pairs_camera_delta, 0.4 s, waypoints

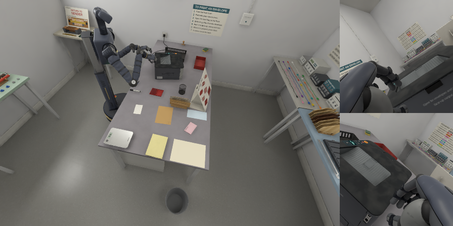R -191 -587 1625, 12 41 90, 92 -38 5, 17, tips 15 31 124, 21 62 126, 4 63 125, -13 63 122, -28 65 109. L -260 -760 1807, 64 48 60, -77 41 49, 36, tips 15 -22 124, 24 -73 126, 6 -73 125, -10 -40 66, -21 -40 60. Base. Camera 1189, 6 -62 -78

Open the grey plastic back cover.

R: position x=+32 y=+52 z=-24 rotation rx=+3.0 ry=+7.7 rz=+14.4 grip=+1 thumb thumb_x=+0 thumb_y=+0 thumb_z=+0 index index_x=+0 index_y=+0 index_z=+0 middle middle_x=+0 middle_y=+0 middle_z=+0 ring ring_x=+0 ring_y=-1 ring_z=+0 little little_x=+0 little_y=+0 little_z=+0 | L: position x=-55 y=+86 z=+26 rotation rx=+0.6 ry=+15.8 rz=-6.1 grip=-1 thumb thumb_x=+0 thumb_y=+0 thumb_z=+0 index index_x=+0 index_y=-1 index_z=+0 middle middle_x=+1 middle_y=+1 middle_z=+1 ring ring_x=+0 ring_y=+0 ring_z=+0 little little_x=+0 little_y=+0 little_z=+0 | base forward=+0 left=+0 turn_left=+0.0
